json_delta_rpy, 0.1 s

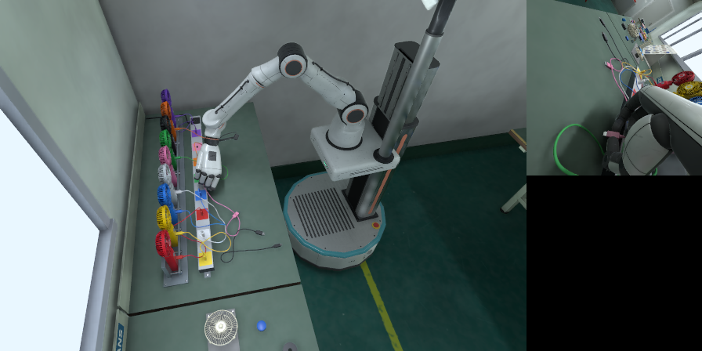R 721 36 9, 36 1 -93, 6 100 4, 0, tips 25 50 154, 26 83 157, 9 61 100, -14 56 90, -31 56 81. Base. Camera 688 956 1137, -15 -62 -77, -97 25 -1

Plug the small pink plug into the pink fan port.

{"arm": {"thumb": {"thumb_x": 0.7, "thumb_y": 4.9, "thumb_z": -2.6}, "index": {"index_x": 1.1, "index_y": -4.8, "index_z": -2.9}, "middle": {"middle_x": 0.0, "middle_y": -0.6, "middle_z": -3.4}, "ring": {"ring_x": 0.1, "ring_y": 0.9, "ring_z": -3.9}, "little": {"little_x": 0.3, "little_y": 0.9, "little_z": -3.1}}}
